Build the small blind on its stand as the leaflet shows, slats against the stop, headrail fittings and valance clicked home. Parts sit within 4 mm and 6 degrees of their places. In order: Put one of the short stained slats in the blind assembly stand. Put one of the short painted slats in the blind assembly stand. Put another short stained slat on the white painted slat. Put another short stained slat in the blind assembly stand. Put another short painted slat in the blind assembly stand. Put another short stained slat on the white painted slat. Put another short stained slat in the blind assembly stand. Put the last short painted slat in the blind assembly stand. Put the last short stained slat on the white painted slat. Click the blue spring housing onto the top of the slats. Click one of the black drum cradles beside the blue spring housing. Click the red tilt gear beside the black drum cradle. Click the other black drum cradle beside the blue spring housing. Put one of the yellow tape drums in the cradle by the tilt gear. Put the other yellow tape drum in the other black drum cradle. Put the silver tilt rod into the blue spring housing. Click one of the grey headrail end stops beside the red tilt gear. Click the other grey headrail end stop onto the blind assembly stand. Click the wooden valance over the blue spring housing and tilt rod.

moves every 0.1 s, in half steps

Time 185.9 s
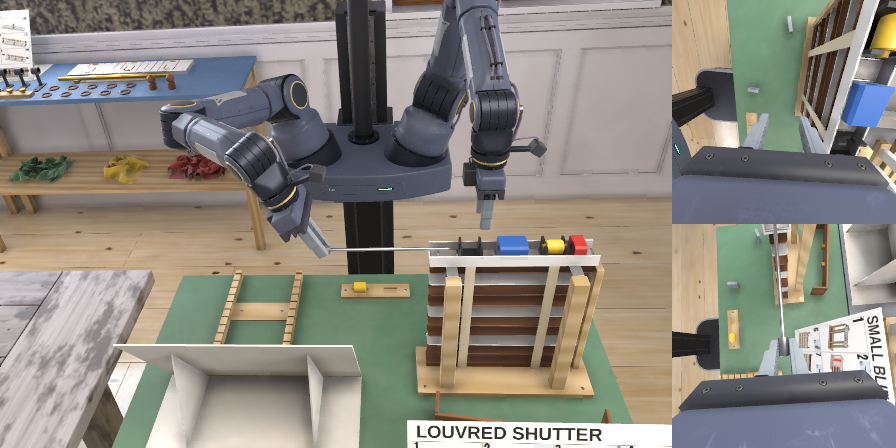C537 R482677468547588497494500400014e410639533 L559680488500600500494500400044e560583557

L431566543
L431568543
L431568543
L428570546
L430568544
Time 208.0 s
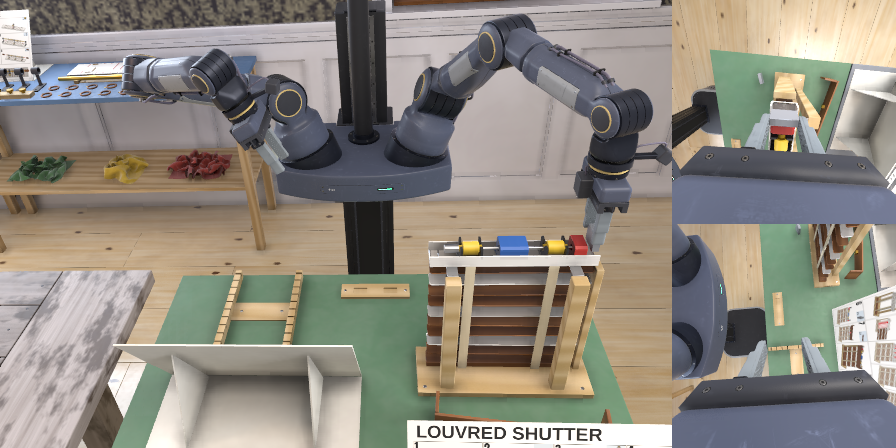C537 R461658519547588497493500400049e380627575 L603669459500600500493500400039e576605533

L501502504
L501506504501500501500
L500508503
L500510500
L500510503
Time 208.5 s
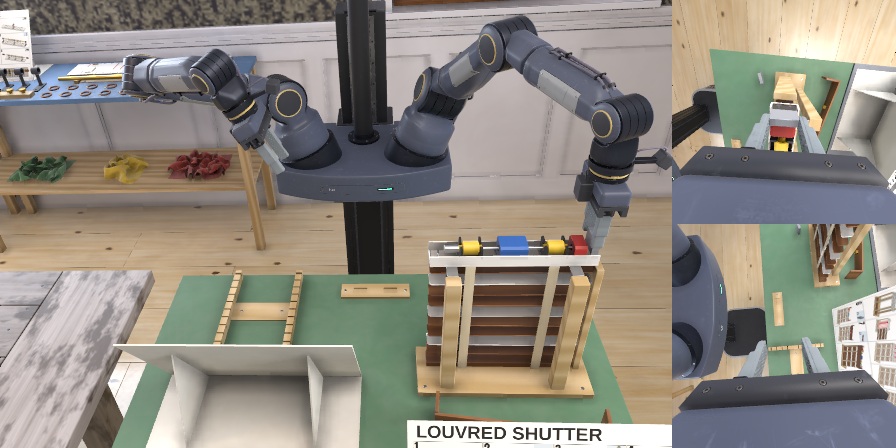C537 R461659519547588497493500400049e380627575 L603671459500600501493501400039e576606532

L500510503
L500508503
L500510503
L501510501
L500510503
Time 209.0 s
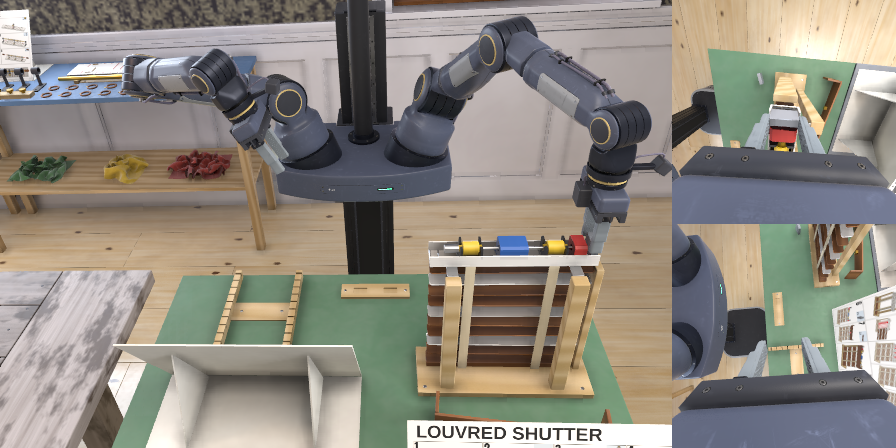C537 R461659519547588497493500400049e380627575 L603674459500600501493501400039e576606532

L500510503
L500510503
L501510501
L501516501
L501520501
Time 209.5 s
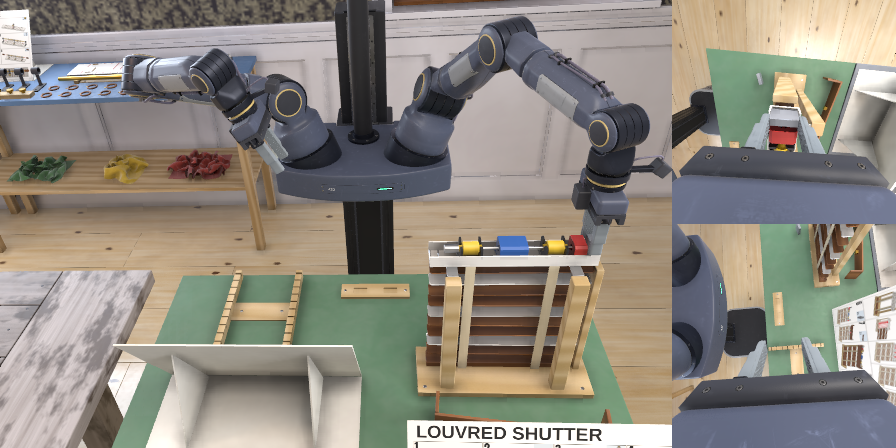C537 R461658519547588497493500400049e380627575 L603675459500600500493500400039e576606532

L501524501
L500524503
hold
hold
L503500500500500500500
hold
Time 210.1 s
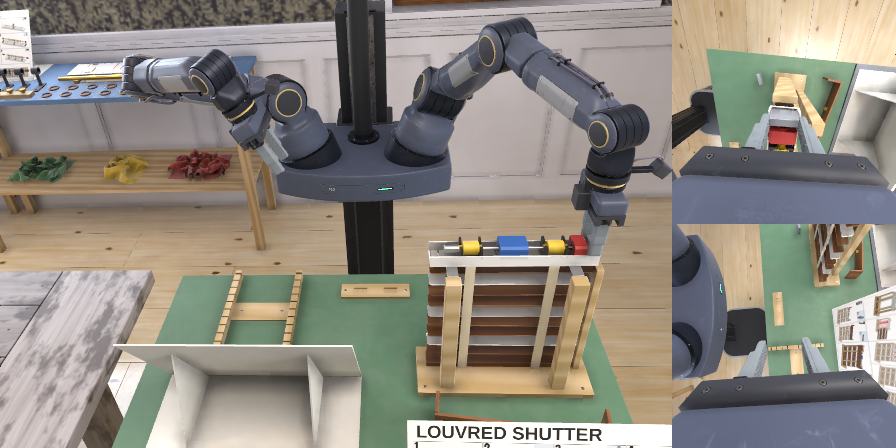C537 R461659519547588497493500400049e380627575 L603675459500600500493500400039e576607532

hold
hold
L501498501
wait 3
L500498503
hold
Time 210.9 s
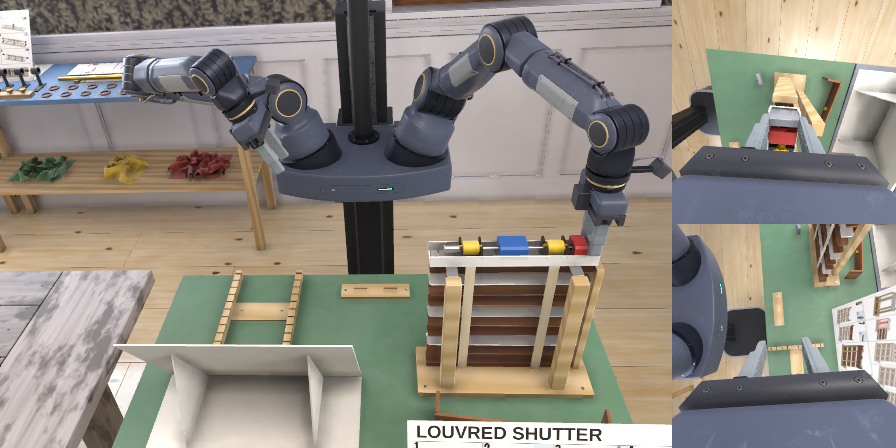C537 R461658519547588497493500400049e380627575 L603675459500600500493500400039e576606532

hold
hold
hold
L500498503500500500515
hold
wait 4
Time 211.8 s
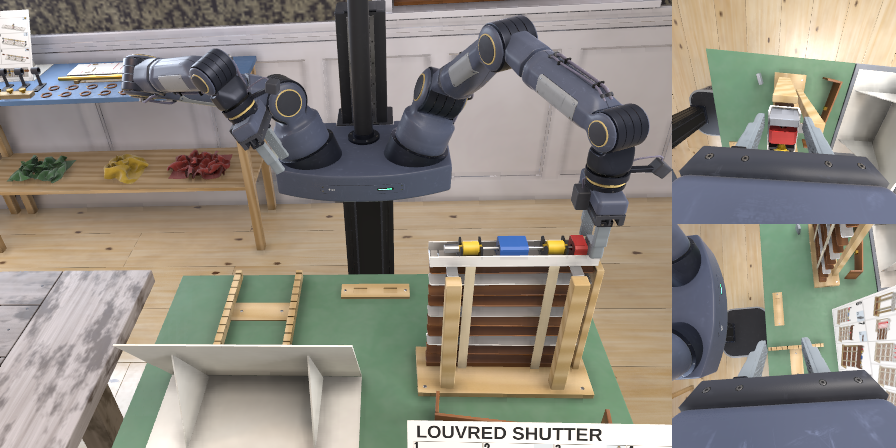C537 R461658519547588497493500400049e380627575 L603675459500600500493500400054e576606532

L501496501
L501486504501502501500
L503474521501508501507
L505464554499518501500
L510460583499528501500
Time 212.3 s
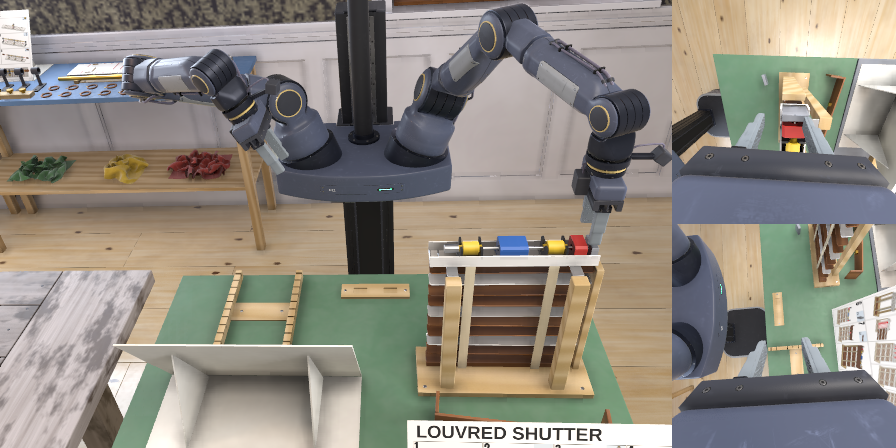C537 R461659519547588497493500400049e380627575 L604670466499600500485500401056e576601537

L511466600500534500500
L510478595500536500500
L511494587500538500500
L509512570501536499500
L508532554501536499500
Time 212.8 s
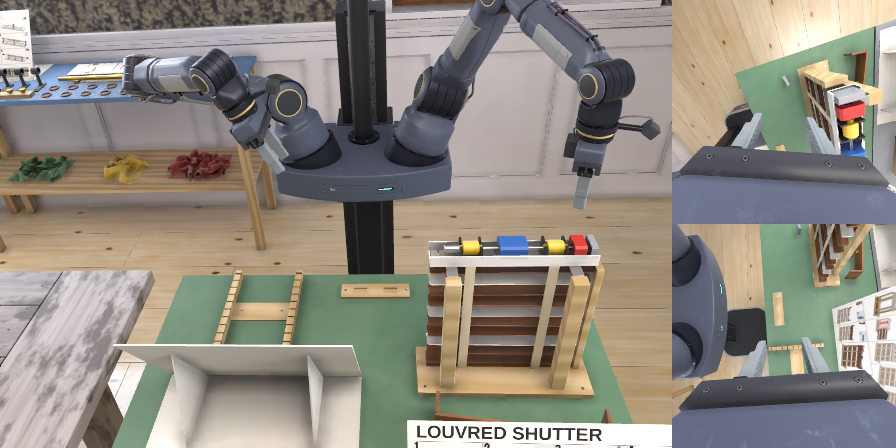C537 R461658519547588497493500400049e380627575 L607668487500600500454500411061e579587556

L506554540500536500500
L506574524500536500500
L505590512500536500500
L504598504500536500500
L503602503500536500500
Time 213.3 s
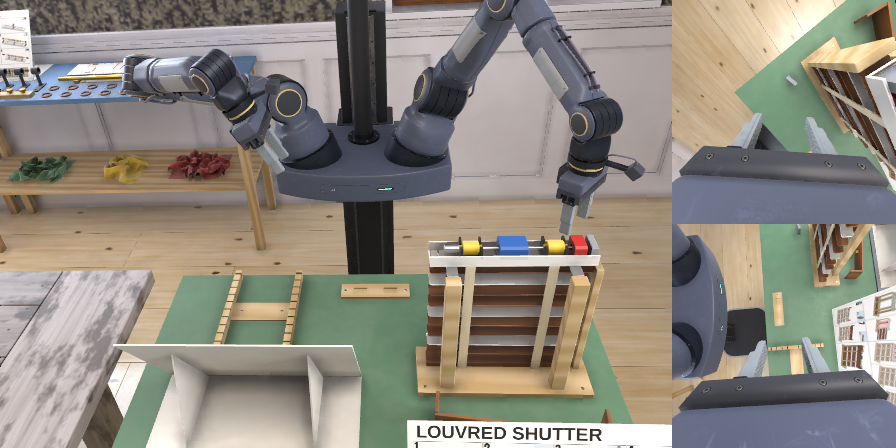C537 R461659519547588497493500400049e380627575 L608690491500600500427500432061e583590555

L503600503500536500500
L504600502500536500500
L504604502500536500500
L501600499499536499500
L502598493497536500500
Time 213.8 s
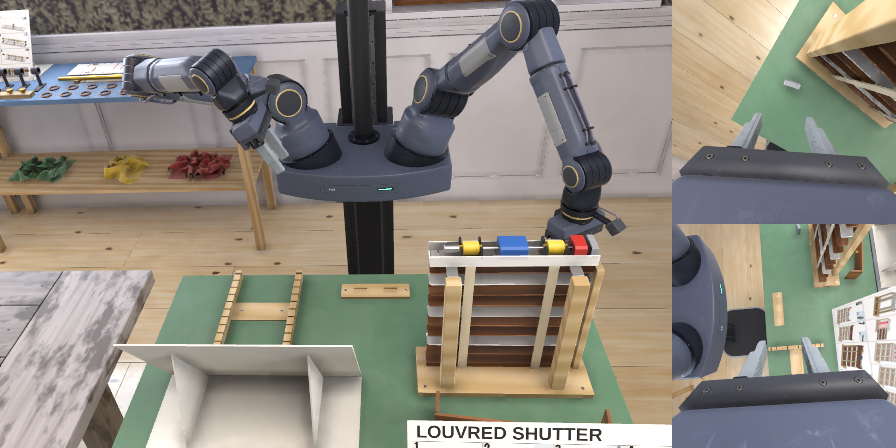C537 R461658519547588497493500400049e380627575 L608717491500600501409500459061e588601543

L501596483499536501500
L500594470500536500500
L499580466499532499500
L497556473497522500500
L498532483497514500500
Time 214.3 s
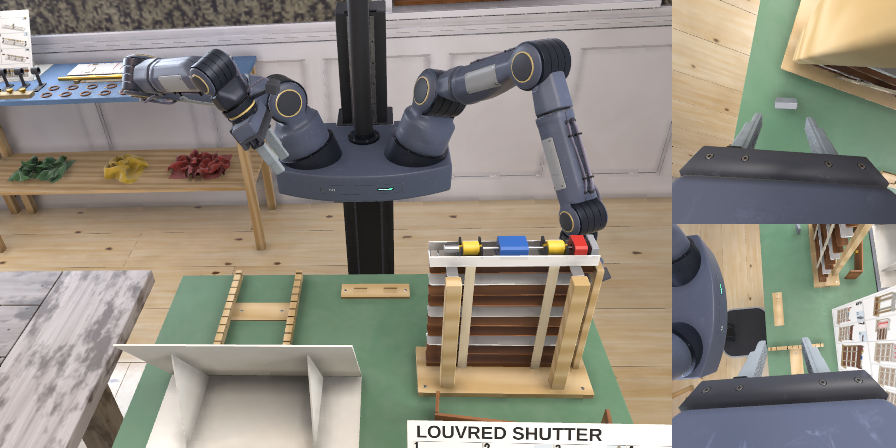C537 R461659519547588497493500400049e380627575 L608737484500600500401500484061e593617532

L500514492
L500504497500502500500
hold
hold
hold
L499516501499494499500
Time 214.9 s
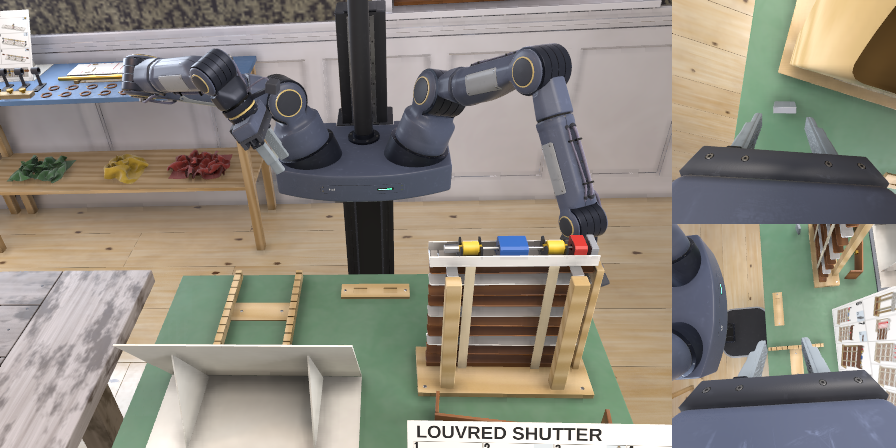C537 R461658519547588497493500400049e380627575 L608739483500600500401500486061e593619531

L497532503499488499500
L496542501500490500500
L499540501500494500500
L499538501
L500532500
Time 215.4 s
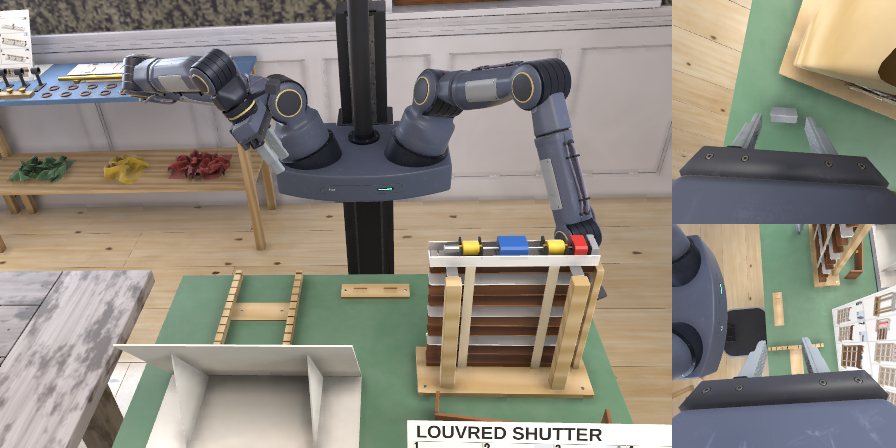C537 R461658519547588497493500400049e380627575 L608749483500600500402500480061e593626527

L500518500
hold
hold
L500498503500500500460
L500498503500500500460
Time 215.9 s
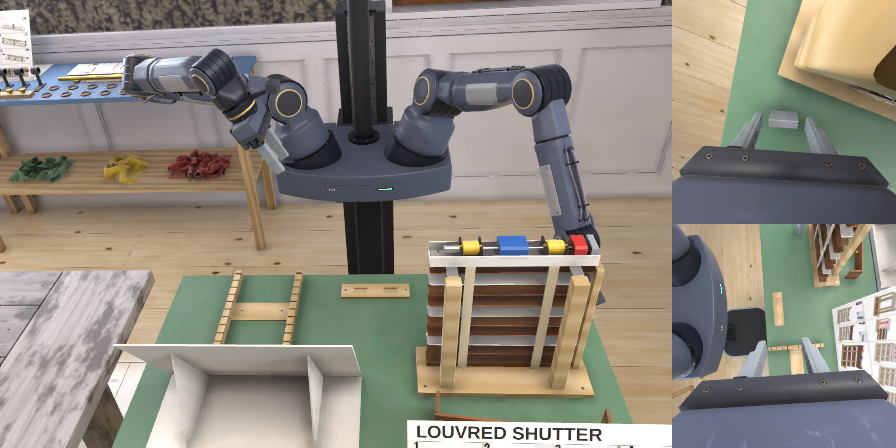C537 R461658519547588497493500400049e380627575 L608751483500600500402500480059e593628526

L500498503500500500460
L500498500500500500460
L500498500500500500460
hold
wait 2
L500476503
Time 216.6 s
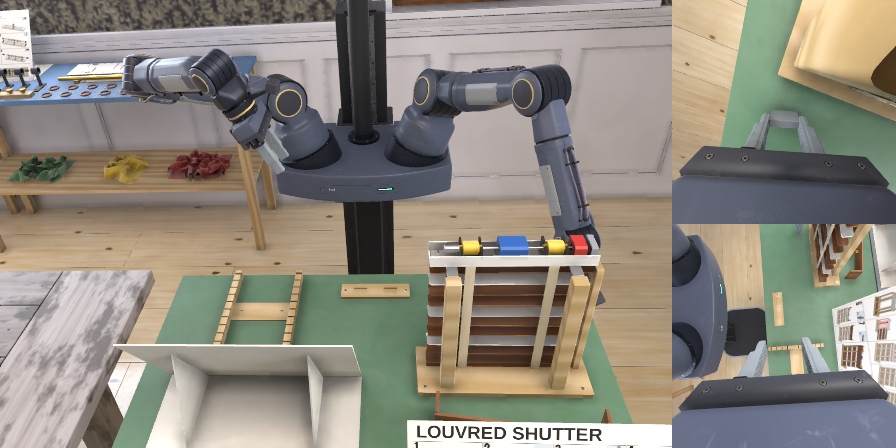C537 R461658519547588497493500400049e380627575 L608751483500600500402500480039e593628526

L496452504
L480428510500492500500
L459416518500482500500
L445412525500476500500
L436416528500474500500
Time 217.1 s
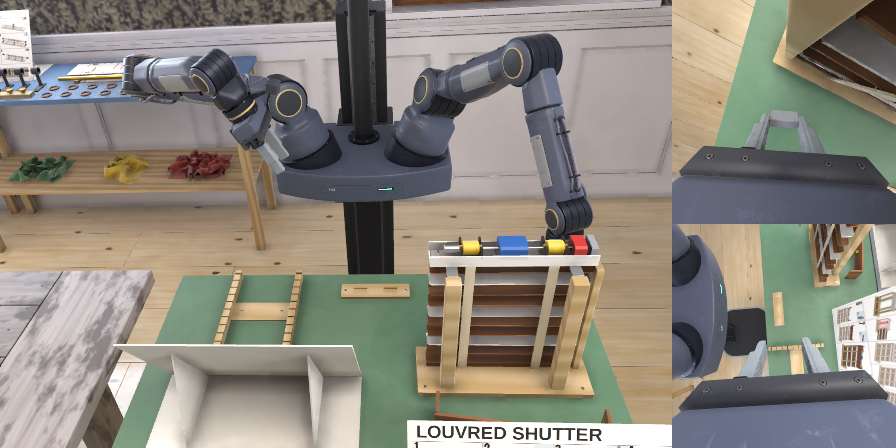C537 R461659519547588497493500400049e380627575 L600733486500600499405500470039e587612532

L435420529500472500500
L432418529501472501500
L435420529501472501500
L433418530501472501500
L433420530500472500500
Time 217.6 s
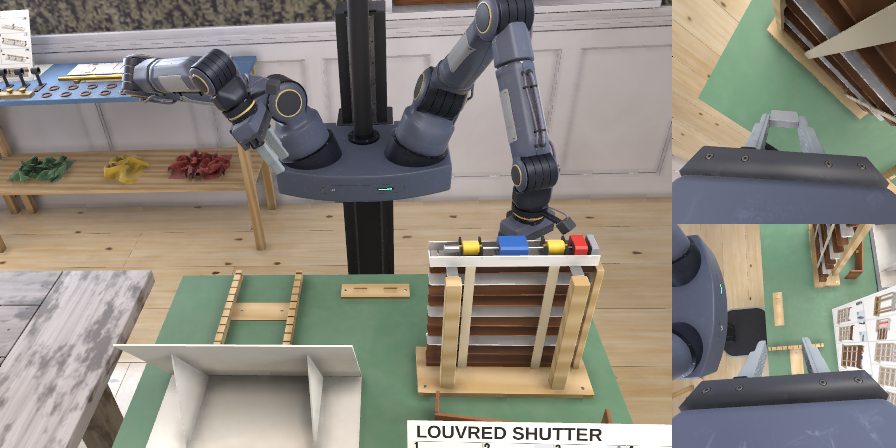C537 R461659519547588497493500400049e380627575 L583712493500600499415500447039e574594544

L435420529500472500500
L435420529501474501500
L435418529501472501500
L435418529501472499500
L433418527501472499500
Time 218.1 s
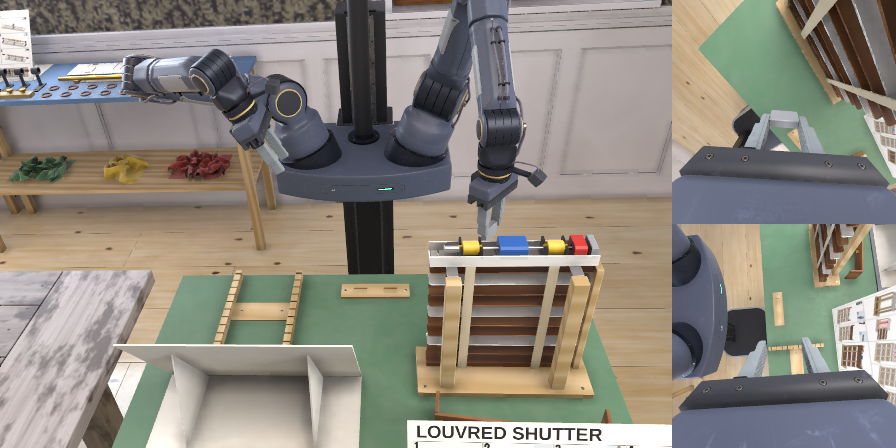C537 R461659519547588497493500400049e380627575 L566692500500600500431500427039e567582561

L432420520501470501500
L433422509501468501500
L431426486500466500500
L435436464500466500500
L443450439501464501500
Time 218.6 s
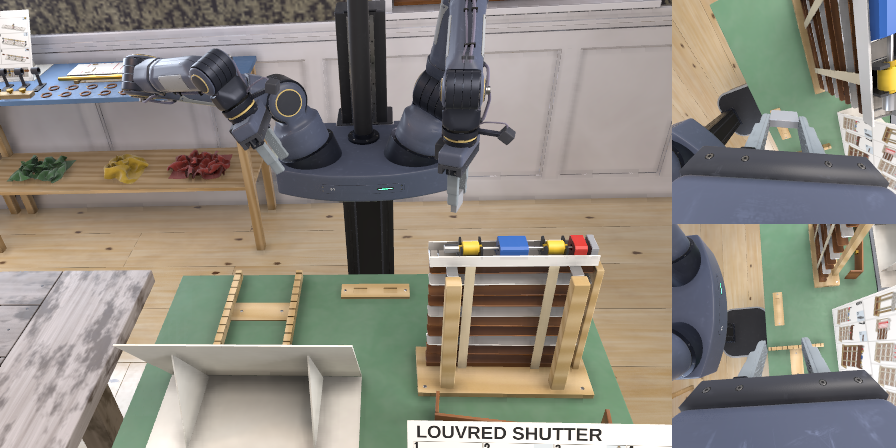C537 R461659519547588497493500400049e380627575 L548672499501600500455500411039e562578568

L451460421499466501500
L460474407499468501500
L467484403499472501500
L470488401500472500500
L474490408499474501500
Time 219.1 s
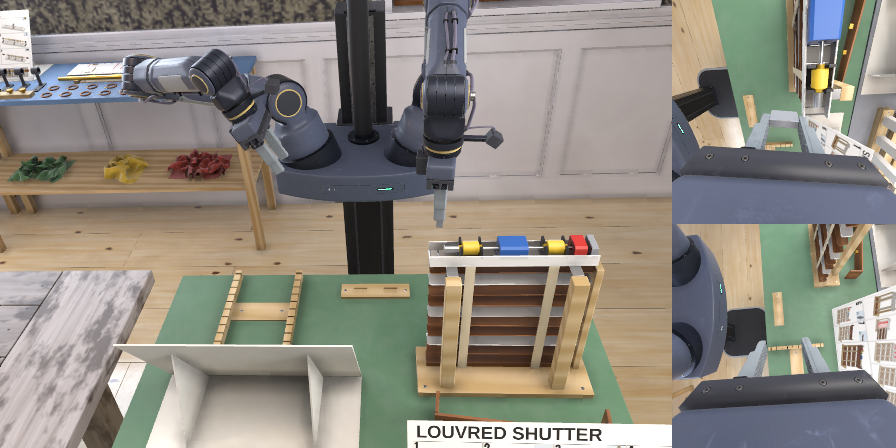C537 R461659519547588497493500400049e380627575 L537665476500600501482501402039e548587551

L480498427499480501500
L487506453497488500500
L494516476497494500500
L499518493
L503516500500498500500
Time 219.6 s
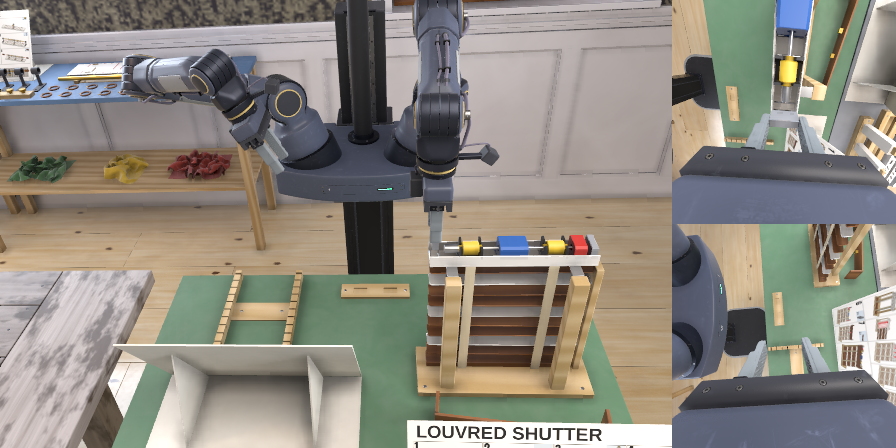C537 R461659519547588497493500400049e380627575 L533668464500600500493500400039e543594541

L503508503
L503504503500500500500
hold
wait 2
L501500501
L503504500
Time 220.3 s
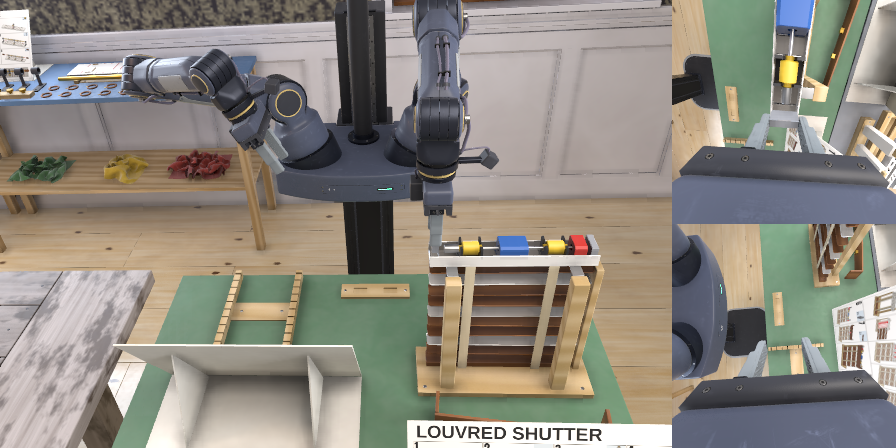C537 R461659519547588497493500400049e380627575 L533669464500600500493500400039e543595541

L503508500
L501510501
L501510501
L503510503
L503512503
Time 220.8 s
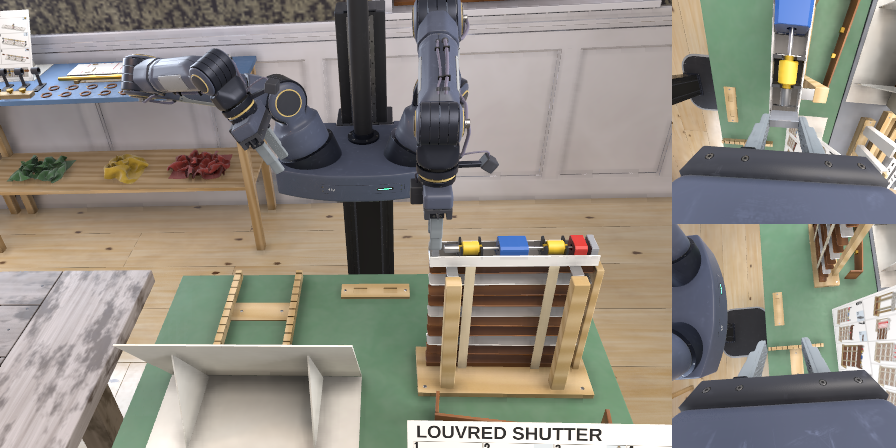C537 R461658519547588496493500400049e380627575 L534671464500600500493500400039e543595540

L501514501
L501508501
L503508503
L503508503
L501510501
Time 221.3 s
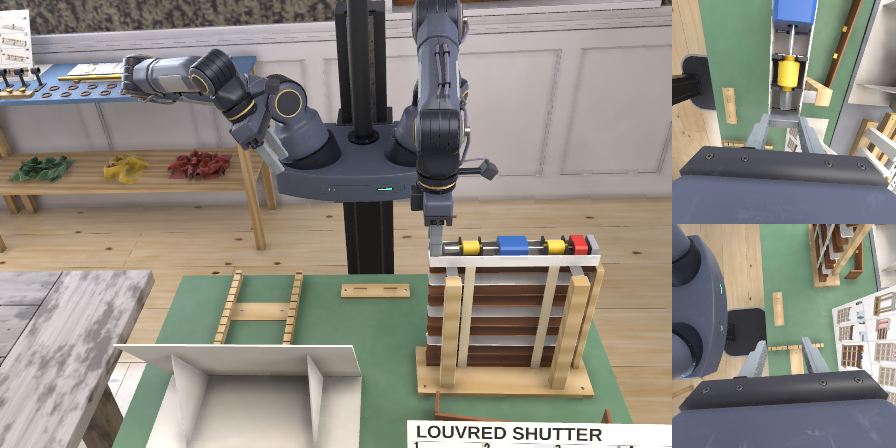C537 R461659519547588497493500400049e380627575 L534674464500600500493500400039e543596539

L501510501
L501510501
L501514501
L501518501
L501522501
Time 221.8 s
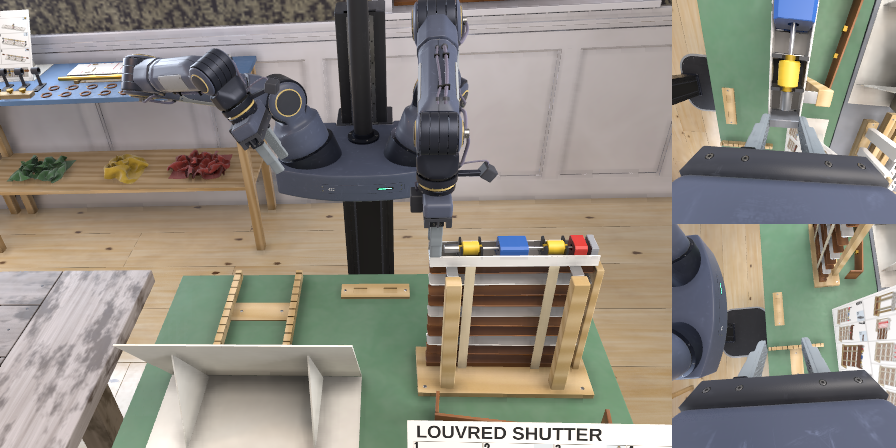C537 R461659519547588497493500400049e380627575 L534675464500600500493500400039e543596539

L501524501
L501526501
L503500500
hold
L501500501
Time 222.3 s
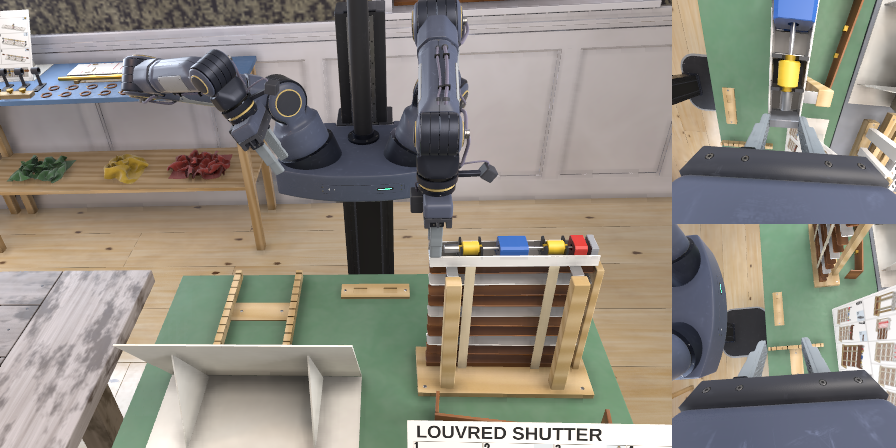C537 R461659519547588497493500400049e380627575 L534675464500600500493500400039e543596539

hold
hold
hold
L501498501
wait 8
L501498501500500500515
hold
hold
hold
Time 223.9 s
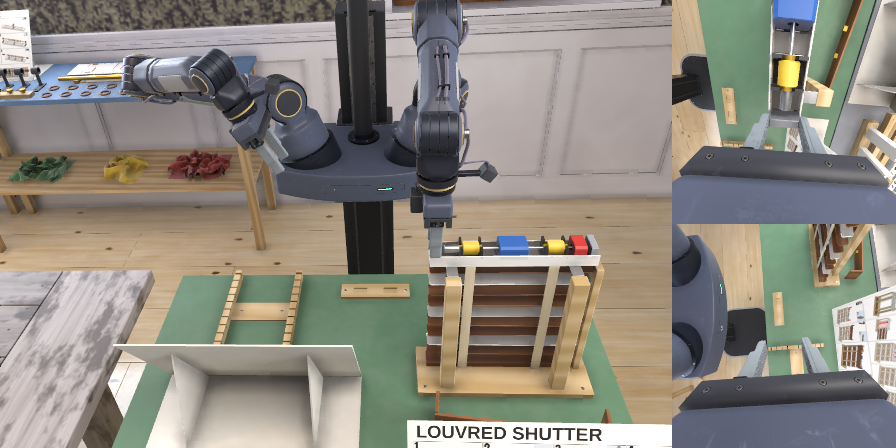C537 R461658519547588497493500400049e380627575 L533675464500600500493500400049e543596539

hold
hold
L503496503
L503480503
L501462510
L496448528
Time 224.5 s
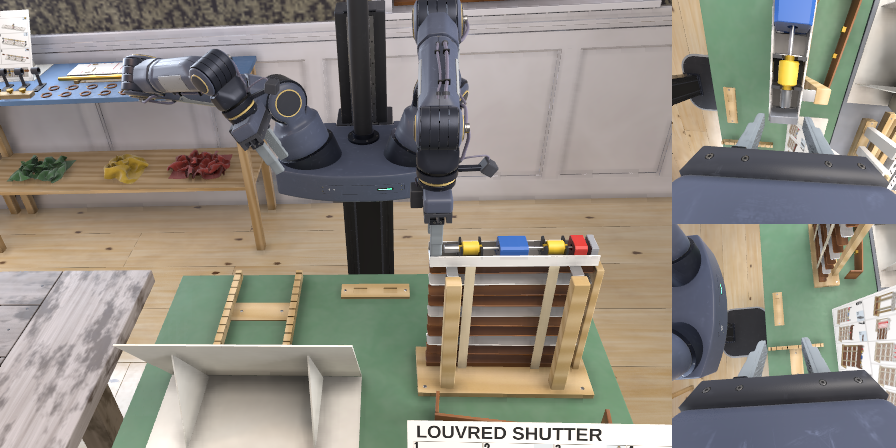C537 R461659519547588497493500400049e380627575 L533671464500600500493500400054e543595540

L492442548
L492446563
L492458563
L493470549
L495480531
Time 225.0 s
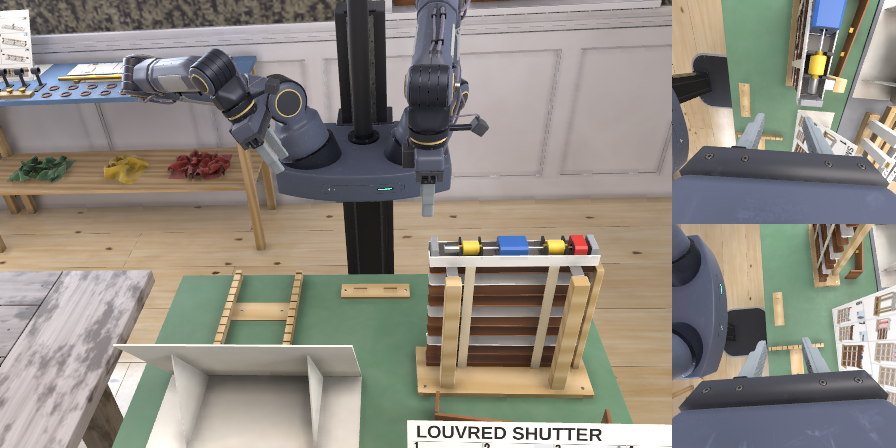C537 R461658519547588497493500400049e380627575 L531660477500600499493499400054e546585553

L499490517
L500494508
L501498504
hold
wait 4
L504498502
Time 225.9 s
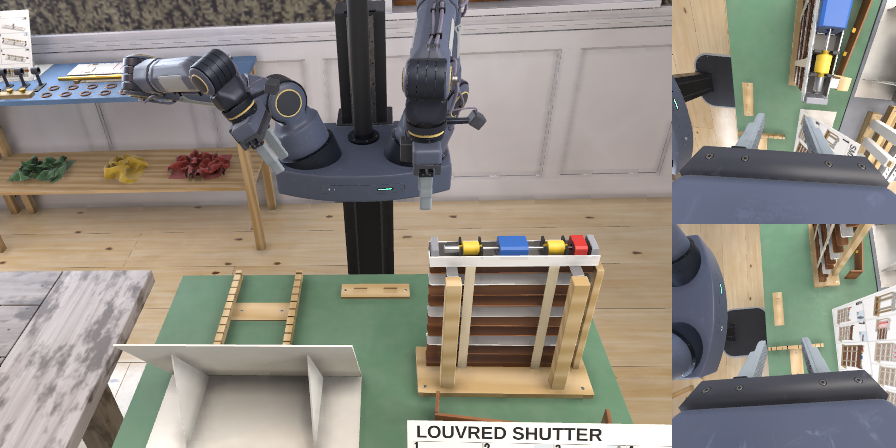C537 R461659519547588497493500400049e380627575 L531658479500600500493500400054e546584555

hold
hold
hold
hold
B498504498
B496509494
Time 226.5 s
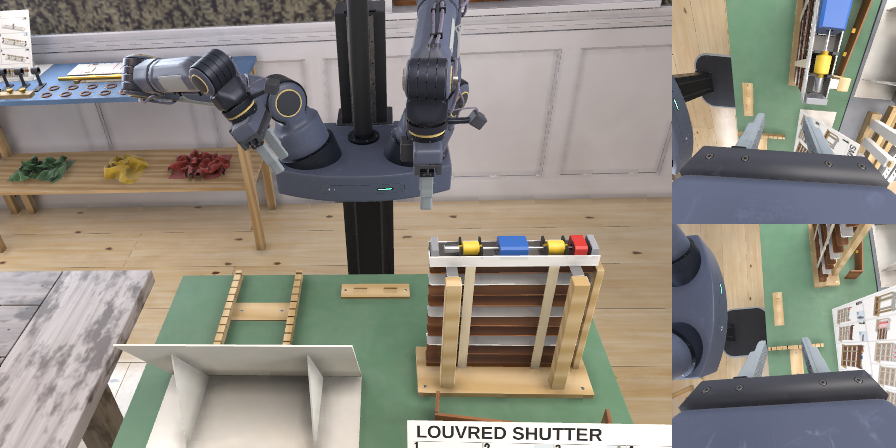C537 R461659519547588497493500400049e381627575 L531658479500600500493500400054e547584555

B493515490
B490521486
L503500503 B487527482
B485531479
B483536476
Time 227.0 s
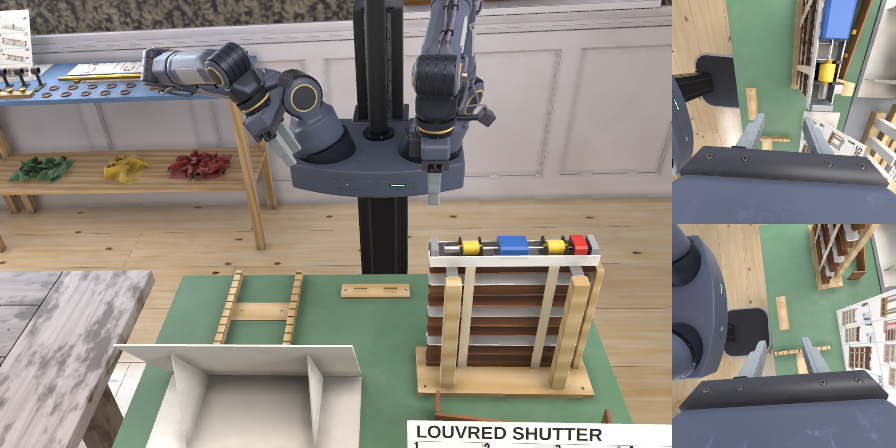C537 R468658527546588494488500401049e391627587 L536658483500600500488500401054e556584558

B481542473
B479547470
B477552467
B475555464
B474557462
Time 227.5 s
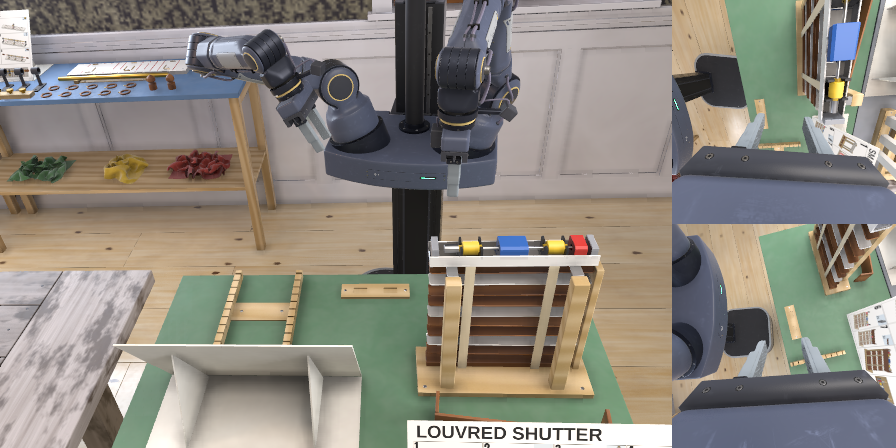C537 R485658540546588489476500403049e415627608 L547658489500600500476500403054e575584561

B473561460
B472564459
B470567456
B469569455
B469571454
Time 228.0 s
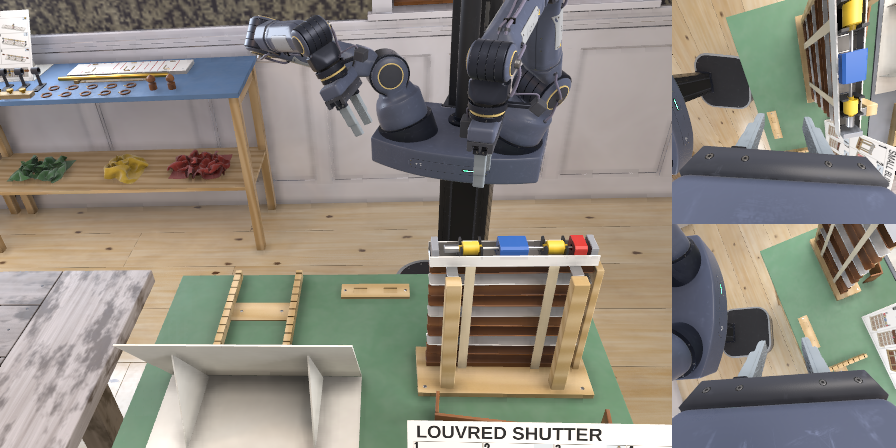C537 R508659556543588482462500408049e450627634 L562658496500600500462500408054e601584562

B470569455
B469570454
B469570454
B470568456
B470569455
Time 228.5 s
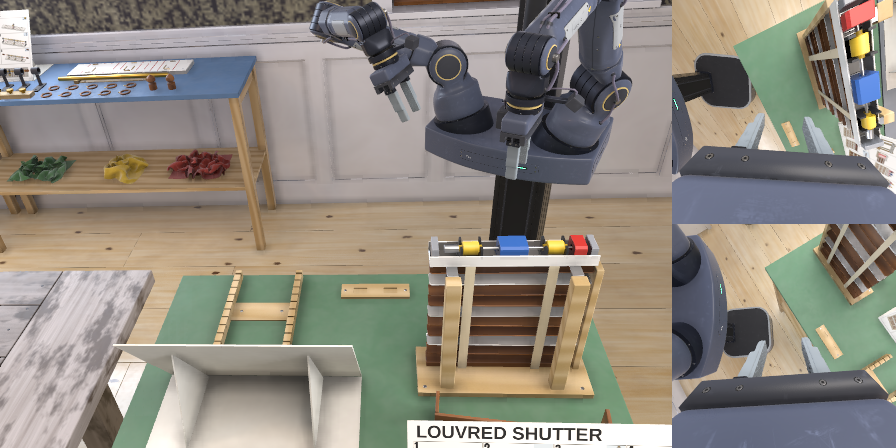C537 R536659568540588475447500415049e492627655 L579658500500600500447500415054e629584559

B471565458
B472564459
B473560461
B474558462
B476554465
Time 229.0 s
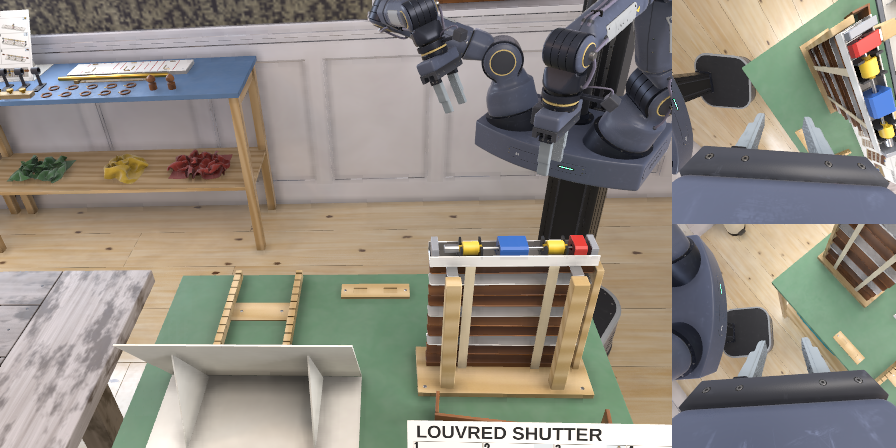C537 R563659575536588469435500424049e532627667 L596658501500600500435500424054e653584553

B478549468
B479545470
B481540473
B484536477
B486530481
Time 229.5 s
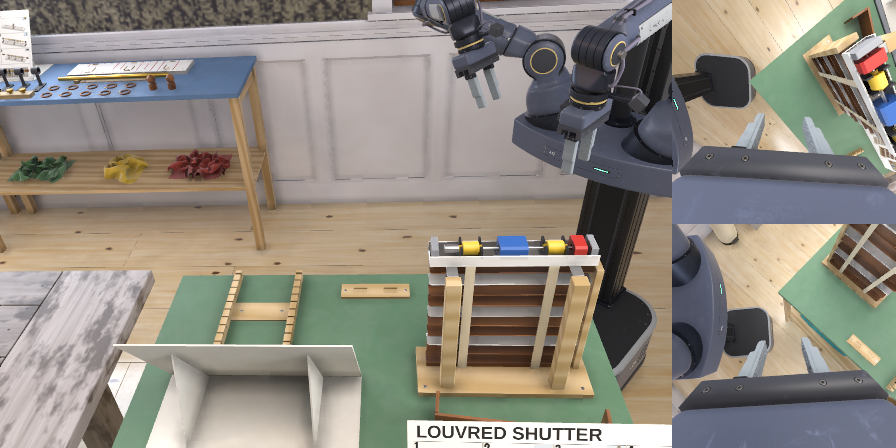C537 R583658577532588466428500431049e560627672 L608658500500600500428500431054e670584546

B488525483
B491518488
B494513491
B497506496
B499504496
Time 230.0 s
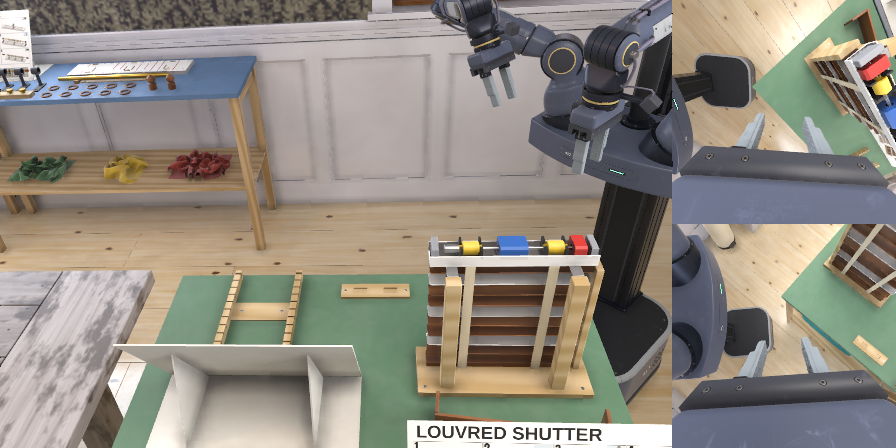C537 R590658577531588465425500434049e572627674 L612658500500600500425500434054e676584543

B501508490
B503517478
B504527466
L506500495501500501500 B505536456
B507545445
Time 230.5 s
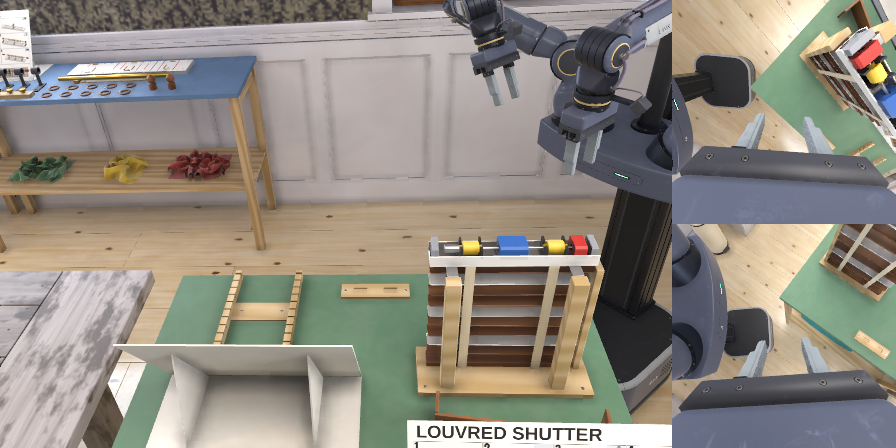C537 R593659578527588462419500441049e584627675 L607658499500600500419500441054e675584535

B509550438
B510556429
B511560424
B512564420
B512565420
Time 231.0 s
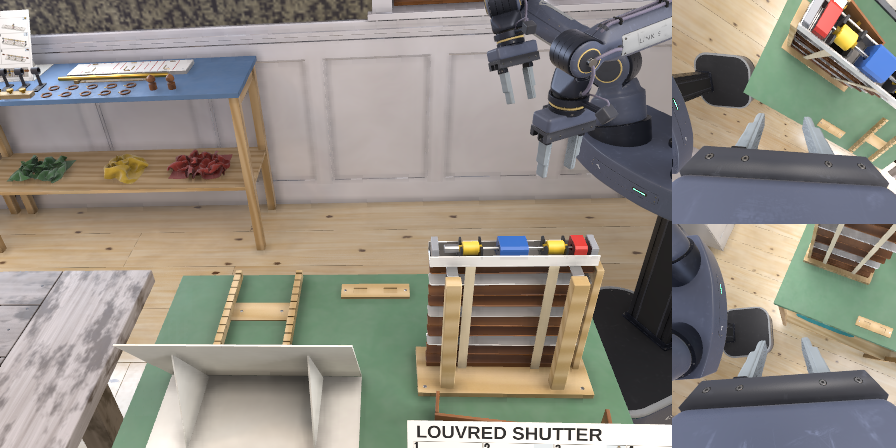C537 R601658577517588456407500464049e617627673 L595658497500600500407500464054e669584514

B512565420
B512565419
B511560424
B510557427
B509550437
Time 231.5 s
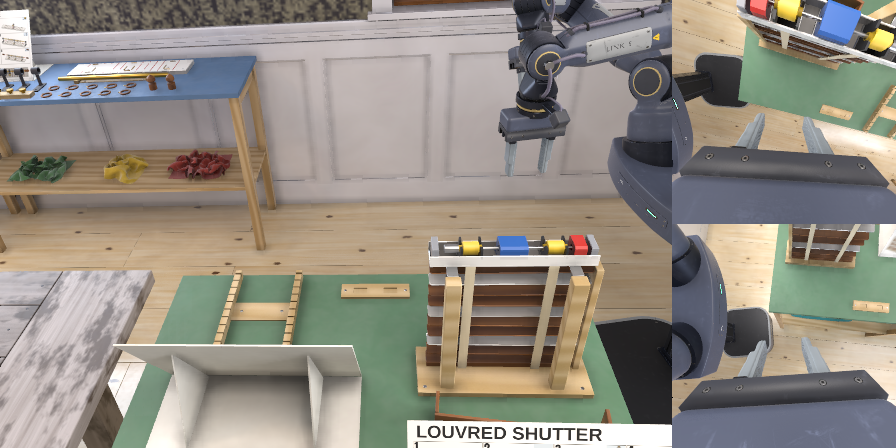C537 R609658573504588453400500491049e651627662 L581658497500600500400500491054e658584495

B508545444
B506537454
L503498500 B504528465
B502519476
B501509488
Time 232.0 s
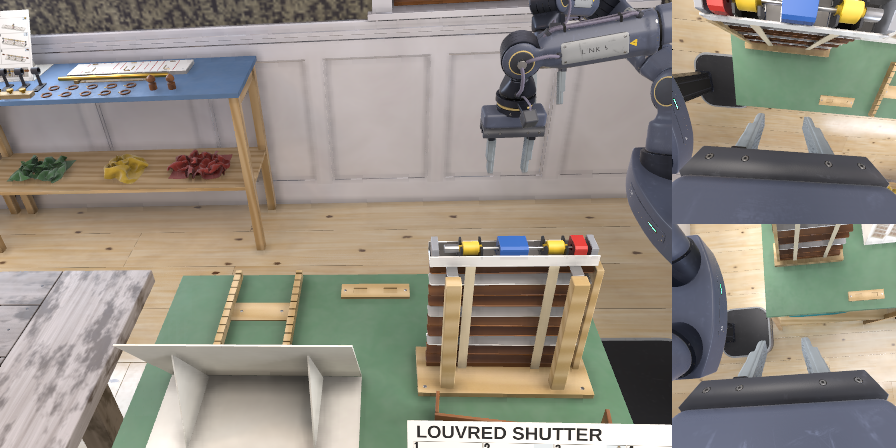C537 R613658570497588453400500507049e668627651 L573658500500600501400500507054e649584485

hold
hold
hold
hold
L501498475500492500477
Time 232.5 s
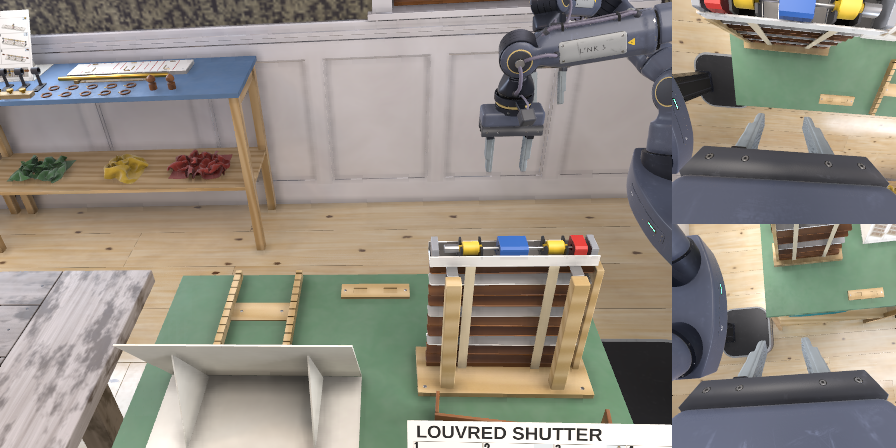C537 R613659571496588453400500507049e669627651 L573658501500600500400500507054e648584485

L500496446500484500500
L499492415500474500500
L499490399500468500500
L499492388500464500500
L498494387500464500500
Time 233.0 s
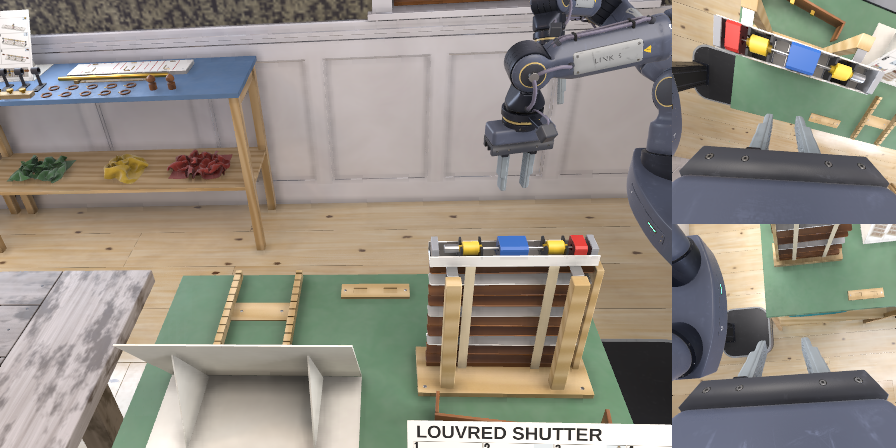C537 R613659571496588453400500507049e669627651 L572657480500600500401500484031e649583478

L498500387500462500500
L498510392500462500500
L498524402500462500500
L500540406499462501500
L499554418499462501500
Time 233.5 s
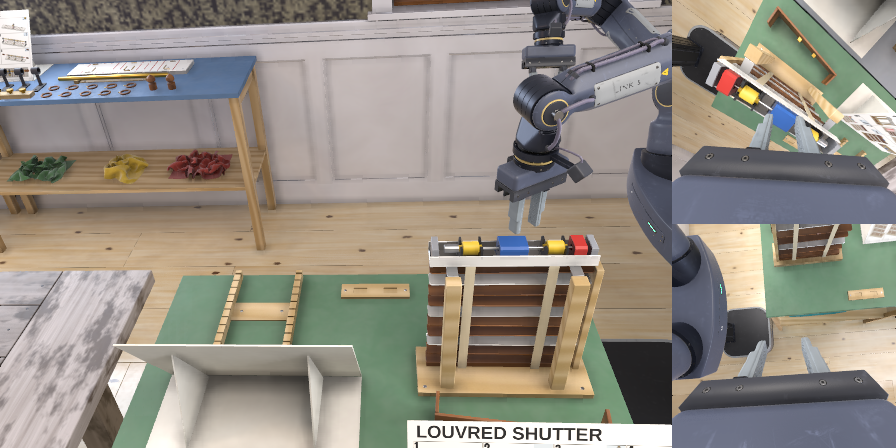C537 R613659571496588453400500507049e669627651 L571662453500600500412500452031e645586471

L500566425500462500500
L500582433500462500500
L499592439499464501500
L500596443499464501500
L502596448500464500500
